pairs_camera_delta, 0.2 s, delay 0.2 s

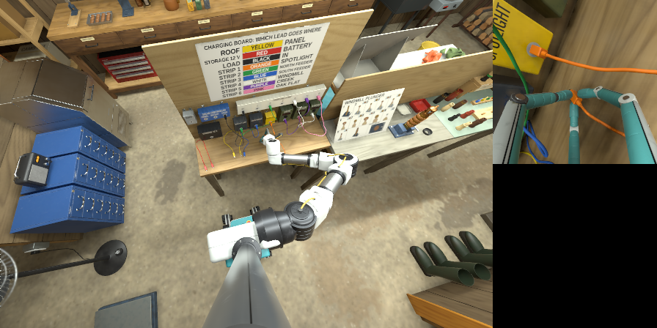R 140 -208 1196, -4 -38 92, 5 92 39, 11, tips 0 -11 199, 11 5 199, -12 5 199. Base. Camera 1048, 0 -38 -93

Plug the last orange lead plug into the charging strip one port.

position x=+0 y=-4 z=-10 grip=-2 thumb thumb_x=+0 thumb_y=+16 thumb_z=-6 index index_x=-24 index_y=-12 index_z=-10 middle middle_x=+24 middle_y=-12 middle_z=-11 | base forward=+0 left=+0 turn_left=+0.0
